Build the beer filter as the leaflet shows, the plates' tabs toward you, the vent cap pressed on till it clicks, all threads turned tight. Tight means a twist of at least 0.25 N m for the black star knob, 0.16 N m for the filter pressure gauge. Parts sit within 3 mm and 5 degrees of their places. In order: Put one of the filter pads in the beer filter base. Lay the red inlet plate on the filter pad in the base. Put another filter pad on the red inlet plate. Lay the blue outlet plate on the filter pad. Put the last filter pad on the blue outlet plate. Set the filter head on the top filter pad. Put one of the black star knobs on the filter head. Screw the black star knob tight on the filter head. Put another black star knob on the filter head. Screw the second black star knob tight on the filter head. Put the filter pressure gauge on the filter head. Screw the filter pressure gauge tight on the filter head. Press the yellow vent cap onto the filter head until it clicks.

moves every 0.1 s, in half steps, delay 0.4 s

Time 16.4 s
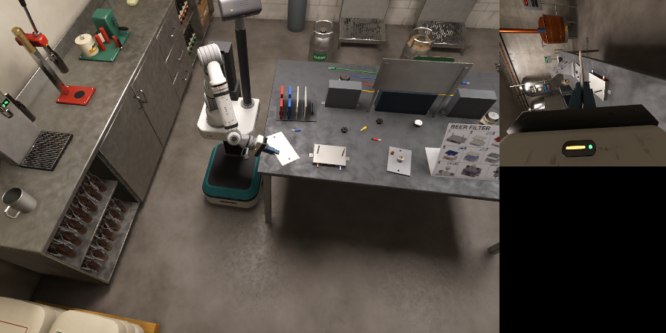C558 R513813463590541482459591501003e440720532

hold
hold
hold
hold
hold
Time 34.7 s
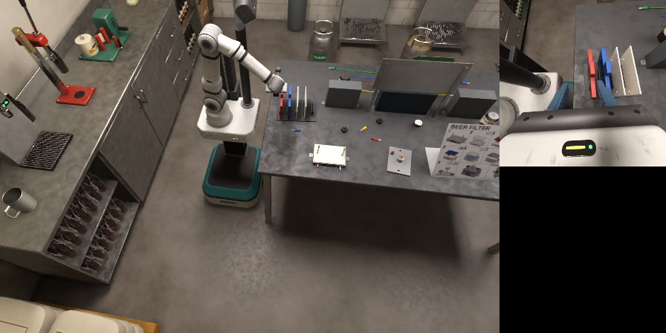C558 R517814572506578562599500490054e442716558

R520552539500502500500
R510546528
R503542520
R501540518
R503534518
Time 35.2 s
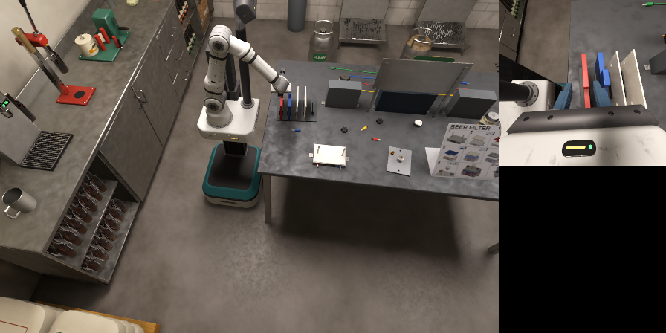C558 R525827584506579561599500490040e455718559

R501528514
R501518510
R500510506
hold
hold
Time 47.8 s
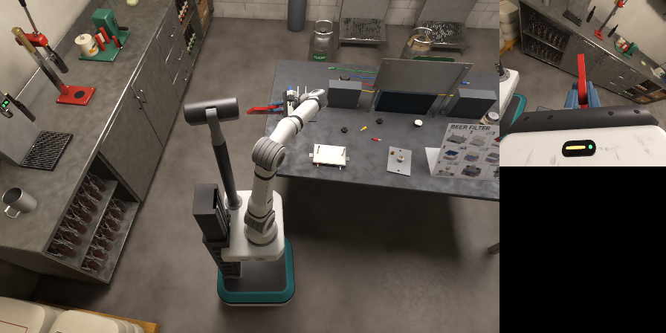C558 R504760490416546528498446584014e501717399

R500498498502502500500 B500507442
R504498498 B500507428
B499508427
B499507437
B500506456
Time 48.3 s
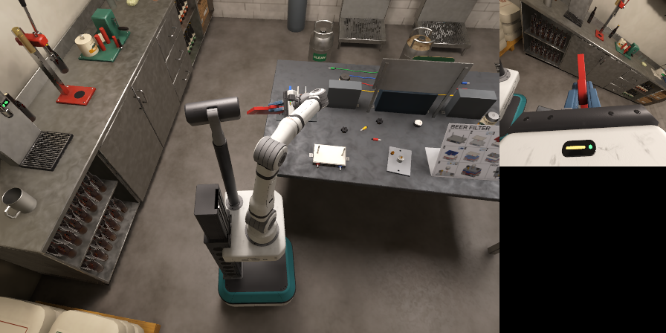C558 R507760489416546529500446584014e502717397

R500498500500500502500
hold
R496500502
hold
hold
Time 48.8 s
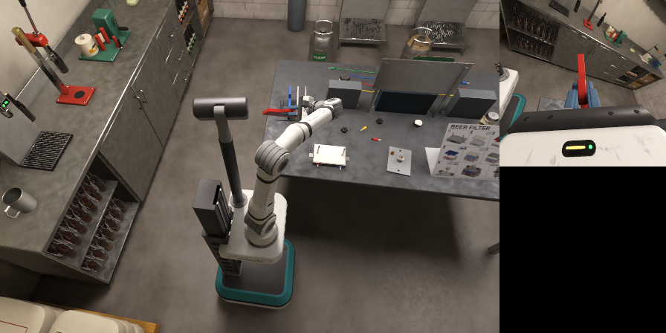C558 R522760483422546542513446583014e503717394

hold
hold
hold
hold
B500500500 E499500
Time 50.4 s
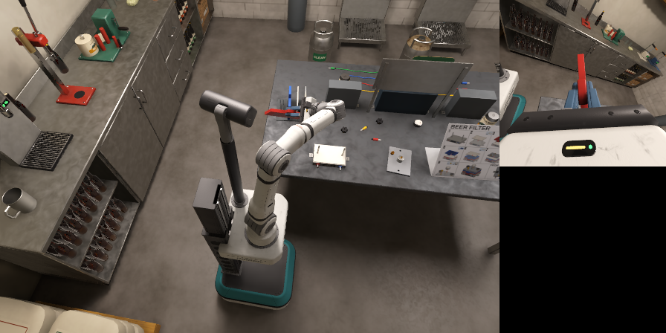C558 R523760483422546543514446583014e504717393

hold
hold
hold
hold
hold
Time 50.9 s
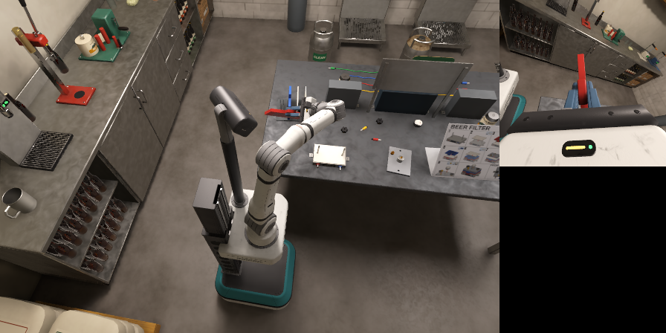C558 R523760482422546543514446583014e504717393

R509508500503500502500
R522522501508500502500
R543542501514500503500
R557556500520500504500
R567568498525502505500
R573572497526502503500
R575572493526504503500
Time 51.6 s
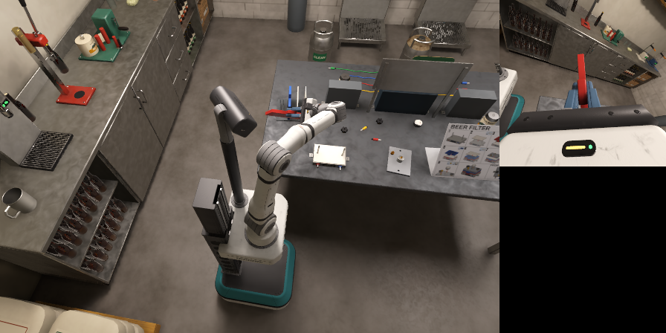C558 R526763483422543544515444581014e507718395

R574572491529506502500
R575572489530508500500
R576570487529510498500
R575572484530512496500
R574572482531514494500
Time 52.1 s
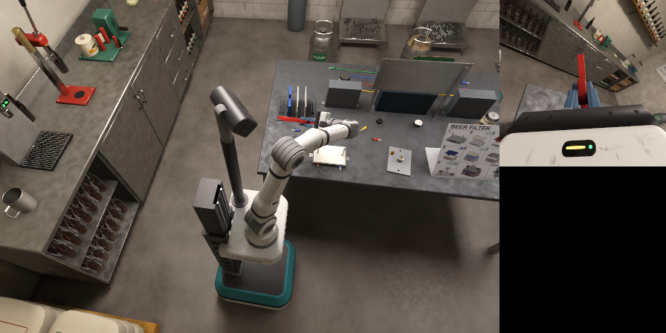C558 R543780482421530554518428567014e523724402

R574572477530514491500
R577570476529514489500
R576570474530516487500
R576572471528518486500
R573570467528520483500
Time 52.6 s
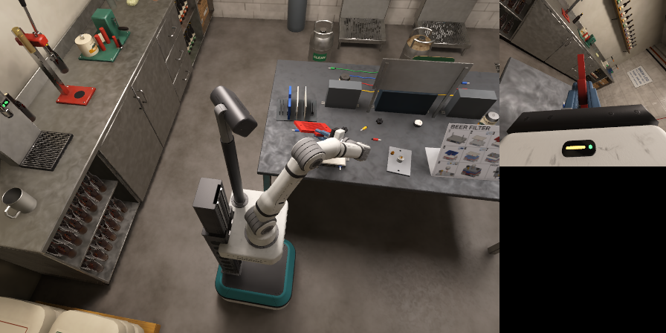C558 R562798478428516568521413544014e541733405

R571568466526520482500
R569564467524518481500
R562562466522518480500
R550550471519516483500
R538536477514512487500
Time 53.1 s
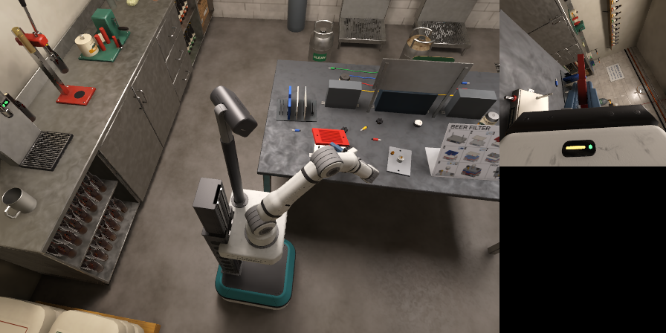C558 R581816471441506580514403518014e558746403

R524522486509506491500
R513512493505504496500
hold
hold
R498498499
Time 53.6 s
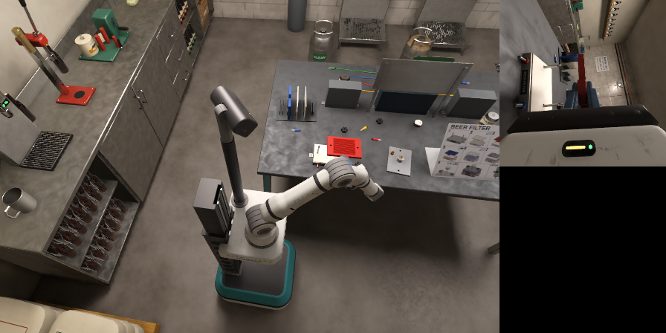C558 R595829464452500588502400501014e568756399

R501498498503500499500
hold
R500498500
hold
hold
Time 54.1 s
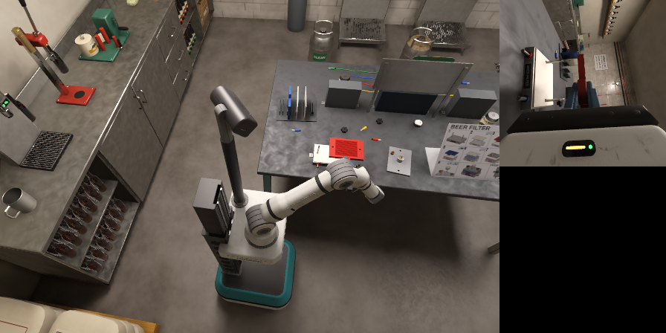C558 R596830463454500589500400500014e569757399

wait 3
R491504509
R480510519
R464520537
R453528552
R445534561
R447536558
R464542537
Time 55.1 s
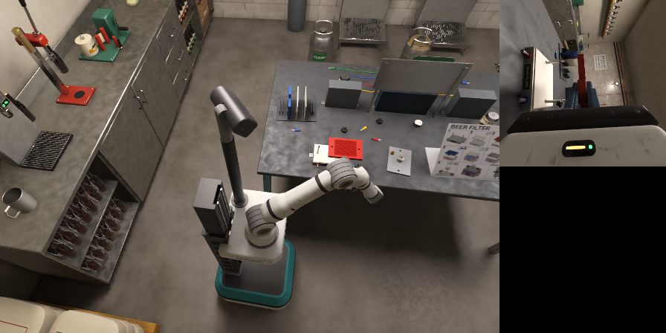C558 R594832466454500589500400500014e568757401

R482542515
R496534503
R499524502
R497518501
R498520499
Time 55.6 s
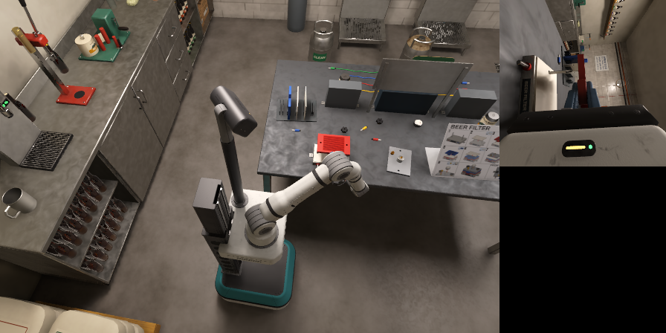C558 R582841478454500589500400500014e568762410

R499520497
R500520500
R500514500
R500510500
hold
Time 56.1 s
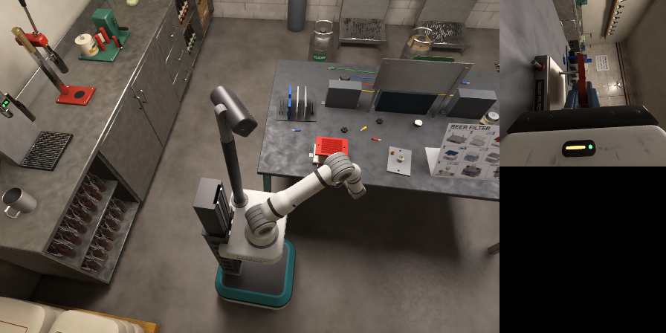C558 R582848478454500589500400500014e571766411

hold
hold
R503504499
R505494498
R501492498
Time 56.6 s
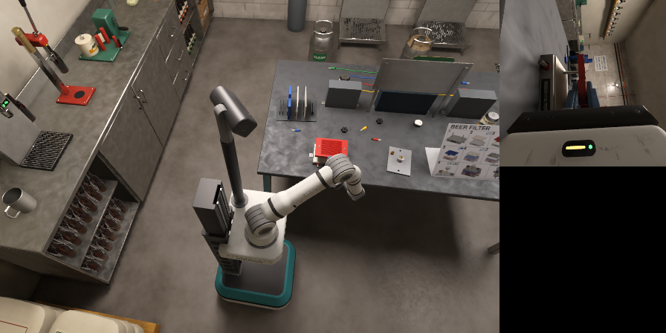C558 R582850478454498589500400497014e572768412

R496496500
R493498501
R492498502
R495498504
R497498505
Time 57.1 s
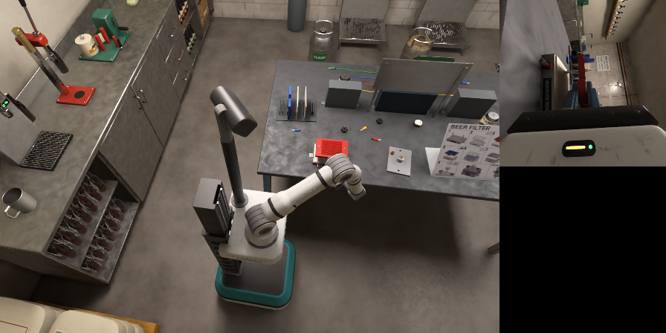C558 R583850478454500589500400500014e571767412

R499498502
R499498497
R501498494
R500498491
R498498495
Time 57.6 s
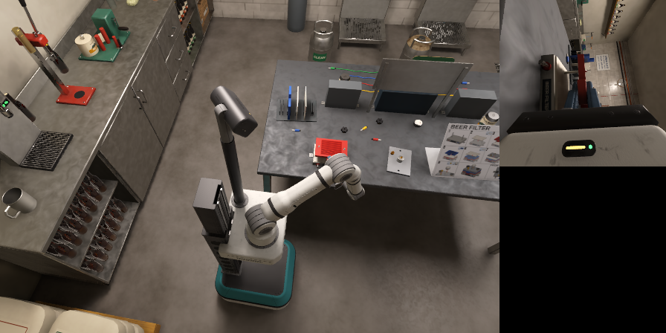C558 R582850479454500589500400500014e571767412

R496498495
R497498498
R498498499
R501498503
R504498505
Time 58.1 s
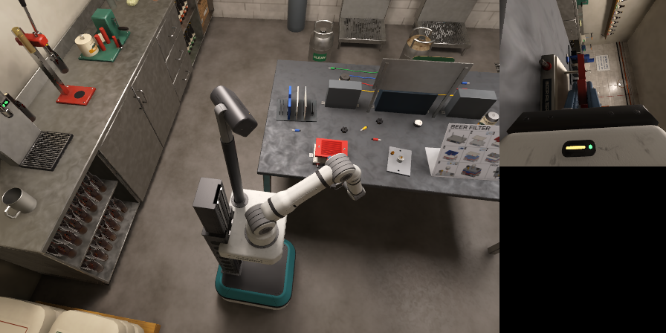C558 R582850478454500589500400500014e571767412

R502498501
R499498497
hold
R498498499
hold
hold
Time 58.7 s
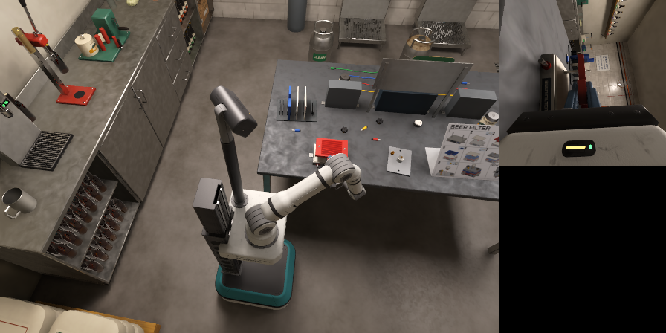C558 R583850478454500589500400500014e571767412

R498500499
R498502499
hold
R500502500
hold
hold
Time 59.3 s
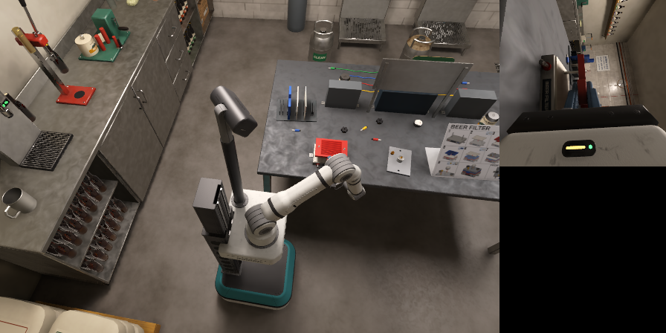C558 R582850478454500589500400500014e571767412

hold
R500506500497500501500
R500516500495500502500
R500524500492500502500
R498524499490500501500
R498520499490500501500
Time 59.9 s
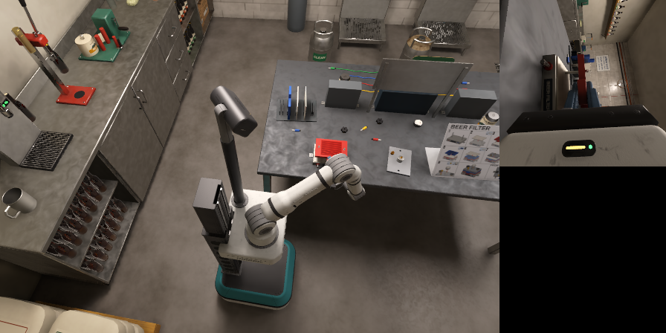C558 R582851478454500589500400500014e572768412

R498512499493500501513
R500506500
hold
hold
R501500498
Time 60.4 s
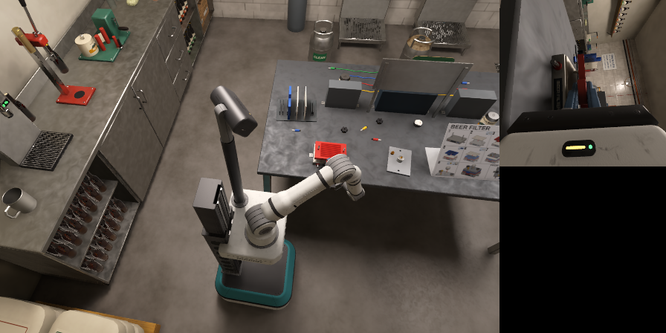C558 R582856478454506588502400508014e572769412

R503500495
R503500490500500500507
R505498487
R508504482499500502515
R513504477
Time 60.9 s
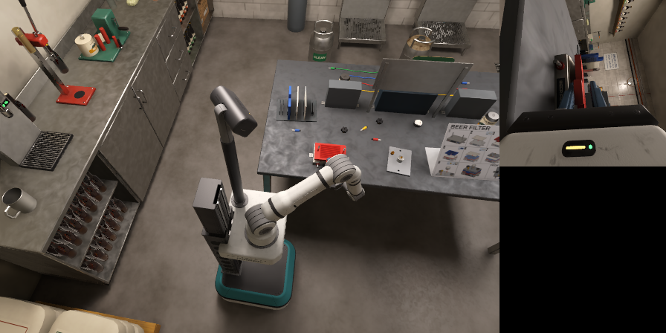C558 R583857478454507588502400509027e572769412

R512502479498500499516
R508498482
R507498483
hold
hold
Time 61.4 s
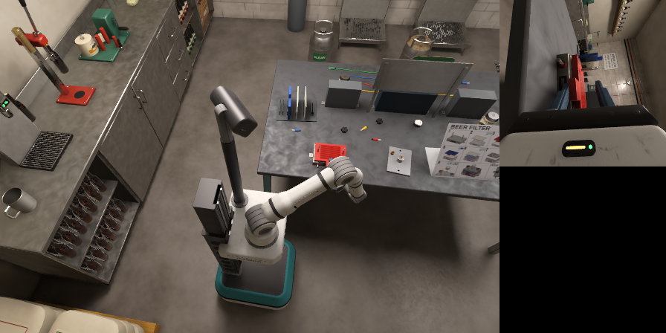C558 R585857474454507588502400509057e574770409

R500500500
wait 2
R504498493
R509498484
R515496469
R521492459500500500485
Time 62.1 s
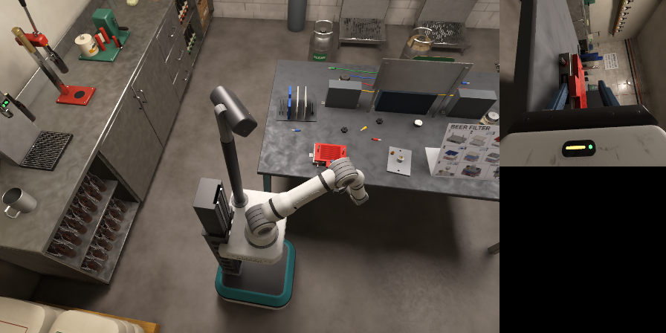C558 R586857472454507588502400509059e574770408

R526466453497500501500
R529442461492498502500
R521432491481496505500
R511438526471494507500
R505448549463494509500
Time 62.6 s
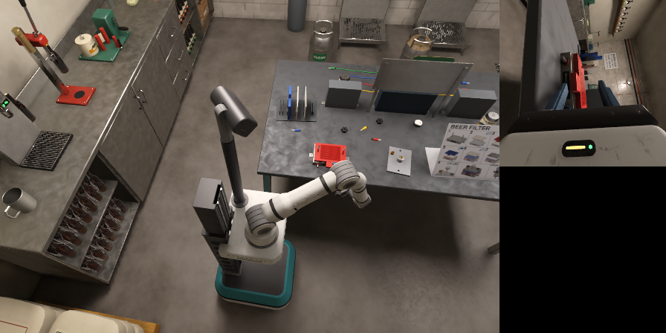C558 R589856466454507588502400509052e575768402

R502454554460496510500
R501460556460500510500
R500462557463504509500
R499462559463508509500
R501462560463512509500
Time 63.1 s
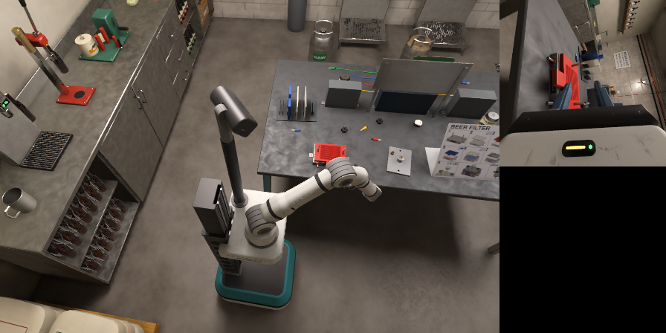C558 R593841468450523583507405531044e565754403

R498466561463516509500
R498468561466518508500
R496468562467520507500
R496470562468522508500
R495472563470526509500
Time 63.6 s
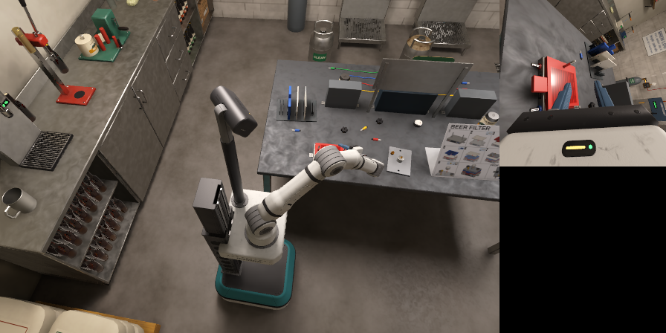C558 R593831483451546574517421559044e555746410

R493474562473528508500
R491474566476530507500
R488474567477530508500
R486478566481532510500
R487480564483534509500
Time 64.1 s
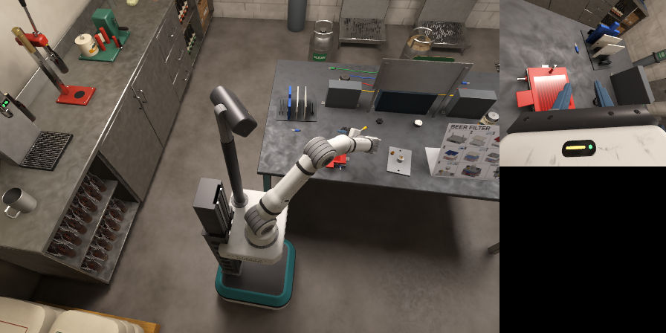C558 R592824498460562567535443574044e546742417

R485480565483536509500
R484480566486536508500
R481484567488536509500
R479486566491536511500
R478486565493538512500
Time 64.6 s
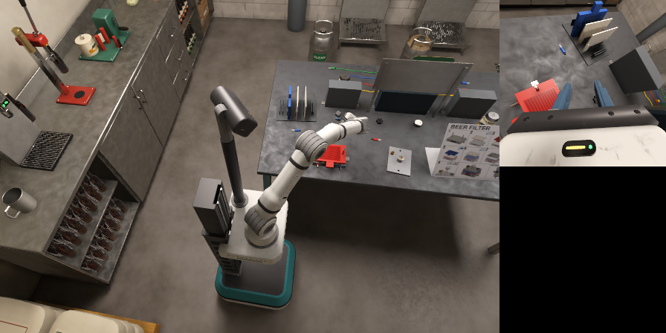C558 R589818515473572564559459570044e539740423

R477488567496538511500
R473488565498538512500
R472492567499538513500
R470494566501538514500
R468496567501536514500
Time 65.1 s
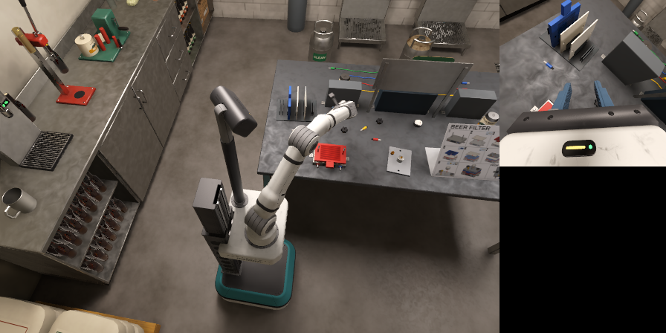C558 R584815532487576564582472550044e533740430

R466498566505536516500
R466500566506536517500
R465504563507536516500
R464506560507532516500
R468508549507526516500
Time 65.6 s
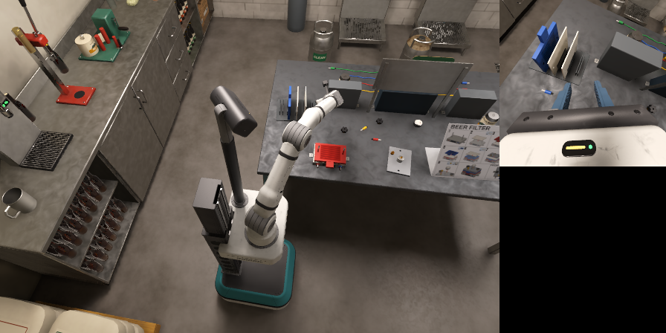C558 R577813548498575566596483522044e527743437

R477508538507520513500
R486510522503512506500
R490506513503508504500
hold
hold
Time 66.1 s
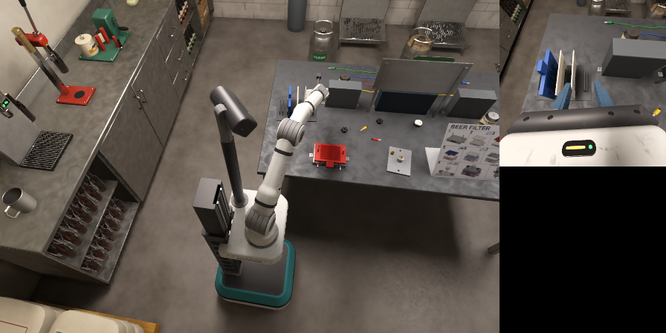C558 R568814563506572570600497494044e523746444

hold
R499510511500500500486
R494522524
R487544543
R481560558
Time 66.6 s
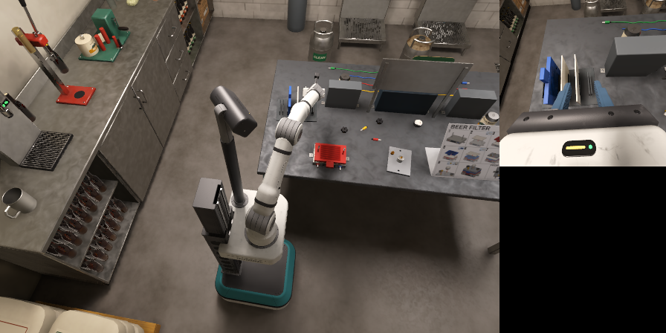C558 R567816565508571570599500489044e522747445

R479570566
R482570565501502503500
R490560551
R496552537
R499544527
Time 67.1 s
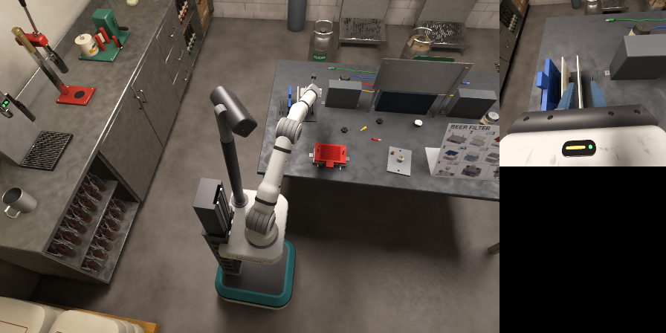C558 R563827576508571570599500489030e523758455

R502542522
R502538517
R501532514
R501518510
R502512505
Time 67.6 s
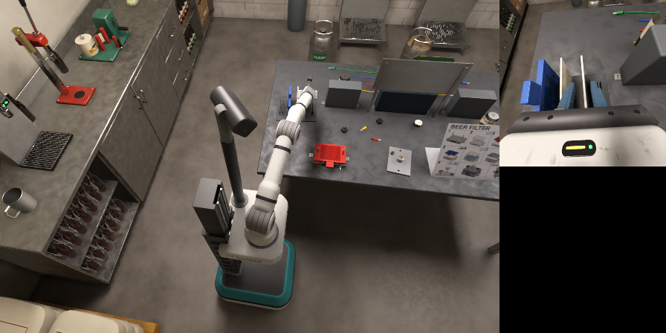C558 R562840586508571570599501488030e524772463

R501502503
hold
hold
R500500500500500500470
hold
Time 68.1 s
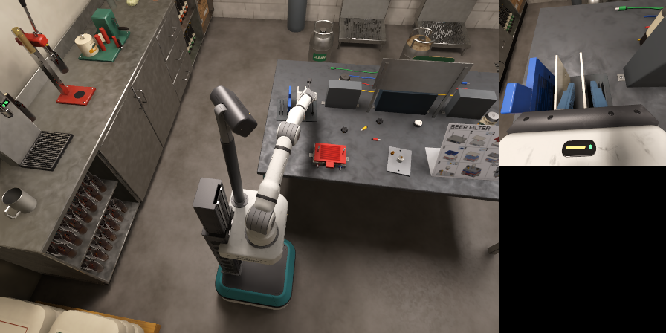C558 R563845588508571570599501488030e524777465

hold
hold
hold
hold
R498500499500500500500
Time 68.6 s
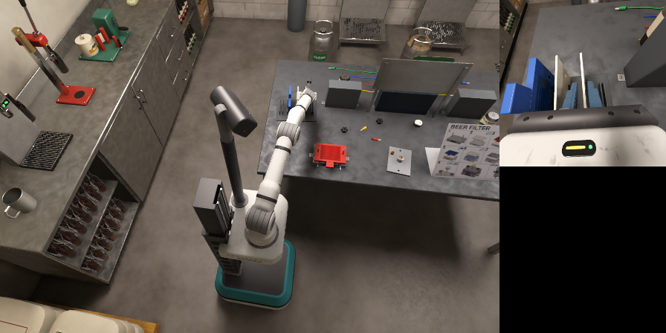C558 R563845589508571570599501488009e524777465

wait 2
R498490499
R498476499
R497452501
R498434499500500500500
R501422494499500497500
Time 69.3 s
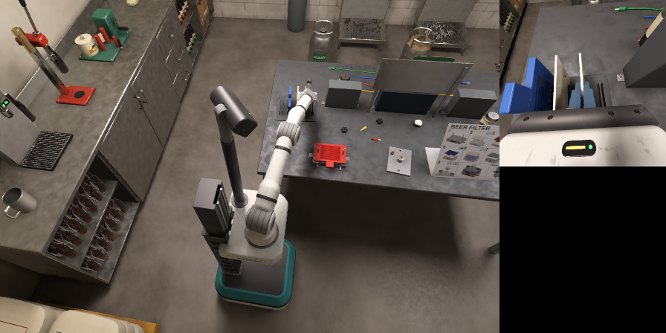C558 R563845589508571570599500488003e524777465

R507422483498500492500
R517448466496498479500
R525480447495496468500
R525500438495494463500
R526502437496490461500
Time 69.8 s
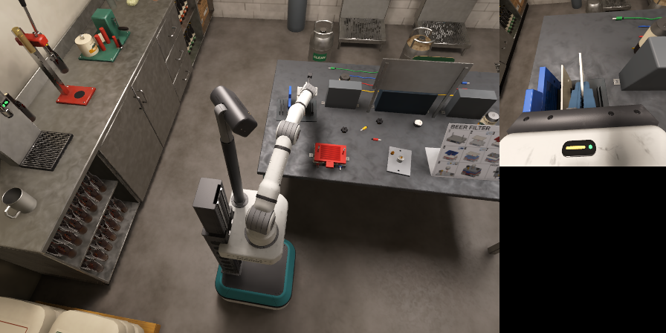C558 R563831588509571570599499489003e523770462

R526502437495488463500
R526502437495486463500
R526502437497486464500
R526502437499484465500
R526502437501480466500
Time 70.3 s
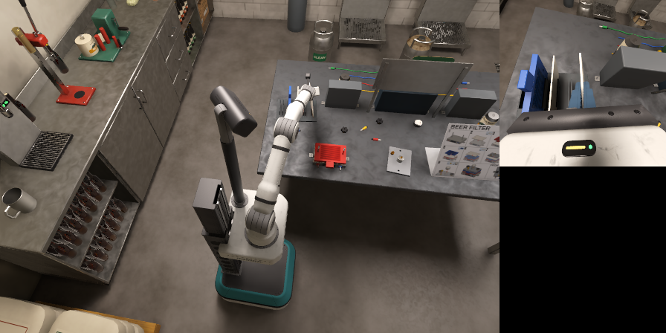C558 R569827574525568569595471495003e520754453

R525500434501480466500
R526500432501478469500
R526502432503478470500
R524502431504476472500
R523502430504474472500
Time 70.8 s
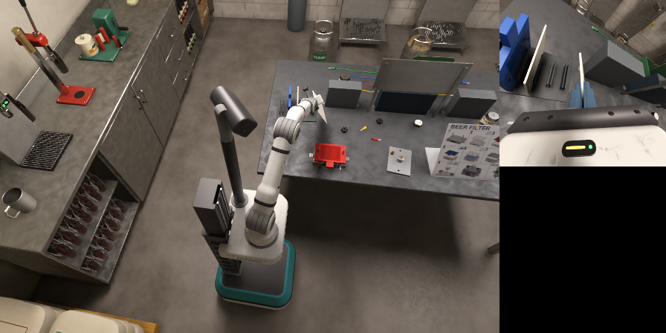C558 R575828558535559573582443508003e520745443

R523502430505474475500
R523502430506474476500
R523502430507474479500
R521502429508472482500
R521502429510472483500
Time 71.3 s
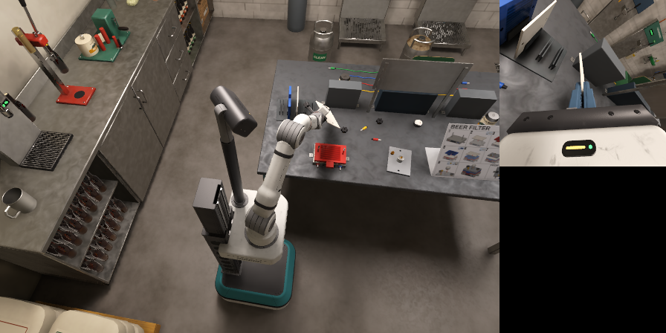C558 R581828541533548581561424521003e525739433

R521504429510474485500
R519504428512474486500
R519502428511472488500
R520502427513472489500
R521500429515472490500
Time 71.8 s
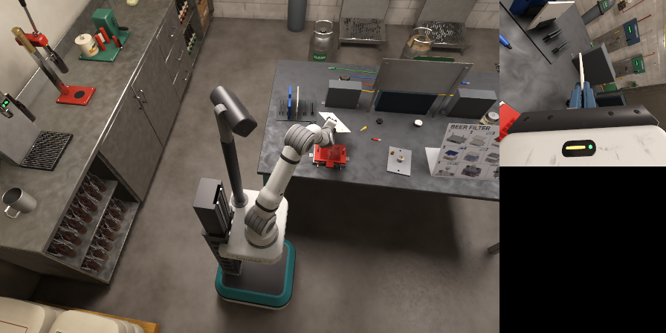C558 R586828523520537591541413527003e534738425

R519502428517472491500
R519500428517472491500
R520500427517470491500
R518500426518468492500
R517502427518468492500
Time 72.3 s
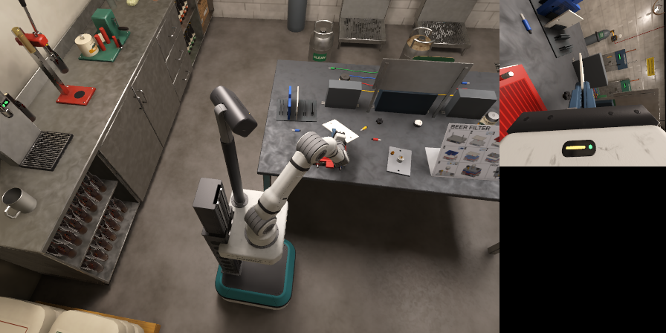C558 R591829505501526597525406524003e546741416

R517502427520468493500
R516502429518466492500
R516502429518466492500
R515502433517466491500
R513502436514468492500
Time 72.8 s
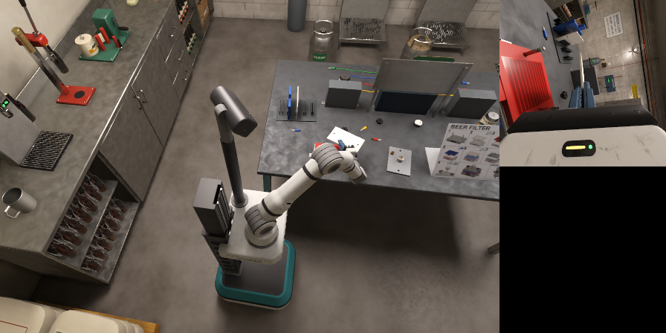C558 R596829486477512597513402515003e560750408

R510502449511472492500
R508502461508478493500
R504500477506486497500
R502498488
R500500496500498500500
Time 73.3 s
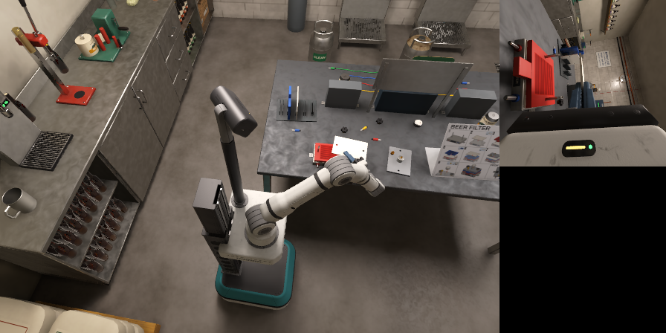C558 R600830469451502587503400504003e570760402

hold
hold
hold
hold
hold
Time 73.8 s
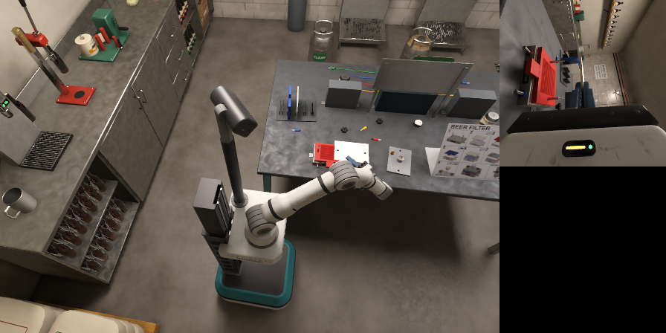C558 R600830465443500582500400500003e572763401

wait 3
R490502510
R479508521
R462518540
R449526554501500498500
R439530565
R439532565
R444538556
